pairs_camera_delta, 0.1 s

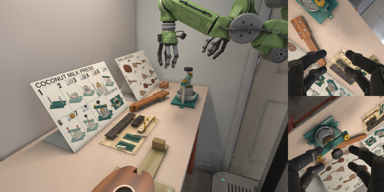R 354 -229 873, -49 79 35, -71 -14 -69, 49, tips 19 -32 147, 18 33 147, -18 32 147, -18 -32 146. L 110 -153 773, 1 92 40, 32 37 -87, 36, tips 19 26 147, 18 -26 147, -18 -26 146, -18 26 146. Base. Camera 440, -1 -92 -40

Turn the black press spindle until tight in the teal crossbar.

R: position x=+12 y=-2 z=-7 rotation rx=-0.2 ry=-1.4 rz=+3.2 grip=+1 thumb thumb_x=+0 thumb_y=+0 thumb_z=+0 index index_x=+0 index_y=+1 index_z=+0 middle middle_x=+0 middle_y=+0 middle_z=+0 ring ring_x=+0 ring_y=+0 ring_z=+0 | L: position x=+0 y=+0 z=+0 rotation rx=+0.0 ry=+0.0 rz=+0.1 grip=+1 thumb thumb_x=+0 thumb_y=+0 thumb_z=+0 index index_x=+0 index_y=+0 index_z=+0 middle middle_x=+0 middle_y=+0 middle_z=+0 ring ring_x=+0 ring_y=+0 ring_z=+0 | base forward=+0 left=+0 turn_left=+0.0
